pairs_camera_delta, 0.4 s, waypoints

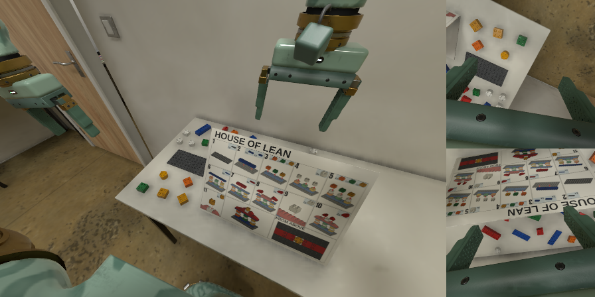R 131 -60 289, 0 70 71, -95 -23 23, 110. L -360 -44 360, 15 71 69, -96 -6 26, 110. Base. Camera 1302, 0 -70 -71

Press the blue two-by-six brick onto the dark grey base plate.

R: position x=+0 y=+0 z=+0 rotation rx=-0.1 ry=+0.0 rz=+0.1 | L: position x=+28 y=+54 z=+59 rotation rx=-3.9 ry=+7.4 rz=-4.0 | base forward=+0 left=+0 turn_left=+0.0
